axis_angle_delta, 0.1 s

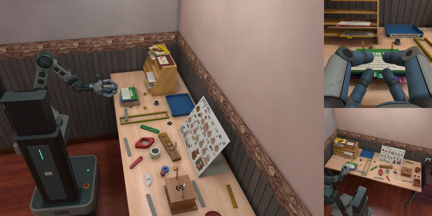R 273 -444 109, 10 -98 -20, -73 6 -69, 29, tips 0 -24 158, 25 0 157, 0 24 157, -24 0 157. Base. Camera -1381 -583 1184, 79 -10 -61, -12 -99 1

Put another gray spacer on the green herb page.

position: 0.0 0.1 0.5; gripper: 3.4; thumb: 0.0 -0.4 0.0; index: 0.3 0.0 0.0; middle: 0.0 0.4 0.0; ring: -0.3 0.0 0.0
base: 0.0 0.0 0.0
